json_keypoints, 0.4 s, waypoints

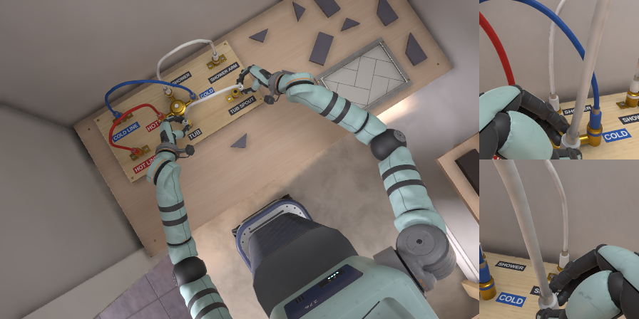R 642 -145 127, 13 65 -75, 99 -17 3, 13, tips 13 23 104, 19 48 105, 3 49 105. L 641 63 127, 11 -65 -75, -99 -14 -3, 13, tips 13 -24 104, 19 -49 106, 4 -50 105. Base. Camera 378 32 1147, 8 -5 -100, -54 -84 0
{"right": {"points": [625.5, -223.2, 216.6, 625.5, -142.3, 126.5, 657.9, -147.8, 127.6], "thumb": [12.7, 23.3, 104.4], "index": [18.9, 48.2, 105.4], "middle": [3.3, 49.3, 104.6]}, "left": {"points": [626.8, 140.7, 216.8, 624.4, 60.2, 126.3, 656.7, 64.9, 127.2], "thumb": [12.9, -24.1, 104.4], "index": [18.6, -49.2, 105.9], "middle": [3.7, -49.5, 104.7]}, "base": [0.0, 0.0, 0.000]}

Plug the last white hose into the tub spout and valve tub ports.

{"right": {"points": [637.2, -223.2, 198.1, 645.6, -133.0, 118.8, 665.3, -136.6, 119.3], "thumb": [15.1, 39.2, 99.5], "index": [17.4, 36.9, 100.8], "middle": [3.6, 44.4, 102.4]}, "left": {"points": [637.6, 144.9, 198.5, 643.5, 55.0, 118.5, 663.3, 58.2, 118.9], "thumb": [15.9, -41.7, 98.5], "index": [17.1, -36.5, 101.0], "middle": [4.1, -45.1, 102.4]}, "base": [0.7, 0.0, 0.000]}
